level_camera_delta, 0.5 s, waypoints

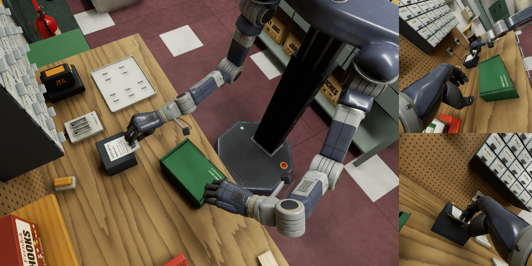R -201 935 461, -59 74 -32, -65 -68 -35, 2, tips 15 39 123, 24 55 126, 6 56 125, -10 40 63, -21 39 56. L 100 821 232, -27 95 15, 83 31 -47, 39, tips 15 -20 124, 21 -74 126, 4 -75 126, -12 -75 122, -27 -77 109. Base. Camera 1899, 4 88 47, 100 -5 0

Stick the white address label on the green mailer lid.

R500499500501500499498t501503499i499494498m500497499r500500494l500501496 L500500500500500500501t500500500i500500500m500500500r500500500l500500500 B500500500
